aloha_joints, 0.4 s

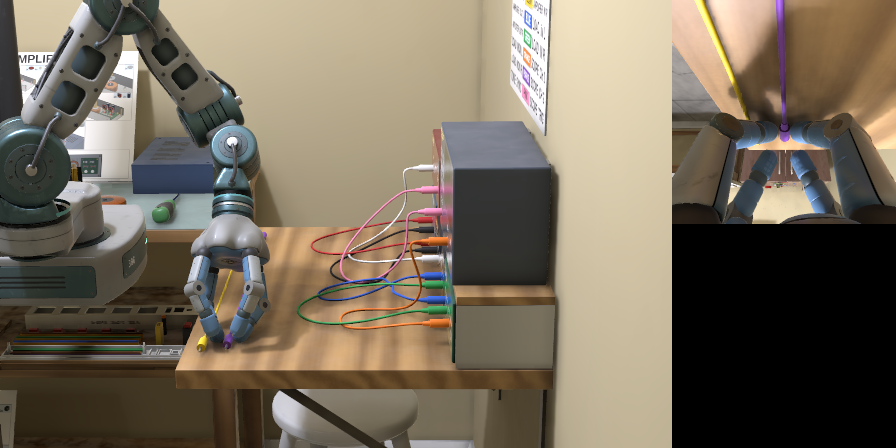R joints 86 -108 26 129 42 33 47, 358 -262 26, -1 -60 -80, 70 -57 43, 27, tips 0 -22 157, 22 0 157, 0 24 158, -24 0 158. Torso joints 551. Base. Camera 567 -1697 604, -4 96 -29, 100 3 -2
[1.504, -1.881, 0.454, 2.258, 0.726, 0.570, 0.817, 0.17, 0.000, -0.022, 0.157, 0.022, 0.000, 0.157, 0.000, 0.024, 0.158, -0.024, 0.000, 0.158, 0.551, 0.000, 0.000, 0.000]

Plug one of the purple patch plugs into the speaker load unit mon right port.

[1.504, -1.875, 0.471, 2.257, 0.717, 0.554, 0.823, 0.11, 0.000, -0.019, 0.158, 0.017, 0.000, 0.158, 0.000, 0.018, 0.158, -0.019, 0.000, 0.158, 0.551, 0.000, 0.000, 0.000]
